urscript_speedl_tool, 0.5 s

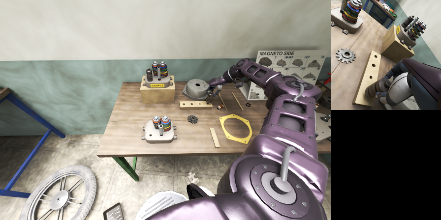R 264 451 516, 0 100 0, -95 0 33, 15, tips 13 20 104, 13 59 105, 5 36 59, -8 34 53, -17 33 48. Base. Head -29 49. Camera 558, 0 75 66, 100 0 0

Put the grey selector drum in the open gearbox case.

speedl(in_tool([0.100, 0.147, -0.118, 0.00, 0.00, 0.00]), a=5)
rq_move(253)
set_thumb([0.000, 0.002, -0.001])
set_index([0.000, -0.002, 0.000])
set_middle([0.000, 0.000, -0.006])
set_ring([0.000, 0.000, -0.006])
set_little([0.000, 0.000, -0.005])
set_base([0.000, 0.000, 0.000])
set_head([0.00, 0.00])
